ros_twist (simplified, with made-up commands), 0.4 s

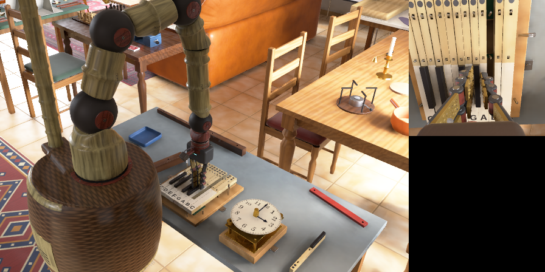R 414 1 66, 0 1 -100, 14 -99 -1, 13. Base. Camera -385 -969 1095, 54 64 -54, 77 -64 2

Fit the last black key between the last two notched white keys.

twist: {linear: {x: 0.000, y: -0.002, z: 0.014}, angular: {x: 0.00, y: 0.00, z: 0.00}}
gripper: {position: 0.025}
cmd_vel: {linear: {x: 0.000, y: 0.000}, angular: {z: 0.000}}
